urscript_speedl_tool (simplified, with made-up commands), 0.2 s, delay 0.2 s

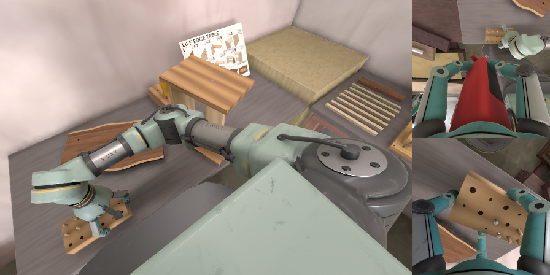R -304 578 128, 0 100 0, -81 0 -59, 95, tips 0 -51 147, 48 29 147, -51 30 147. L -438 161 40, -2 100 1, 39 0 92, 39, tips 0 24 145, 19 -17 146, -31 -9 146. Base. Head -36 54. Camera 1523, 0 81 59, 100 0 0

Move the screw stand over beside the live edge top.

right: speedl(in_tool([0.000, -0.001, 0.034, 0.00, 0.00, 0.00]), a=5)
right: rq_move(112)
right: set_thumb([0.000, 0.000, 0.000])
right: set_index([0.000, 0.000, 0.000])
right: set_middle([0.000, 0.000, 0.000])
left: speedl(in_tool([0.000, 0.000, 0.000, 0.00, 0.00, 0.00]), a=5)
left: rq_move(212)
left: set_thumb([0.000, 0.000, 0.000])
left: set_index([0.000, 0.000, 0.000])
left: set_middle([0.000, 0.000, 0.000])
set_base([0.000, 0.000, 0.00])
set_head([0.00, 0.00])
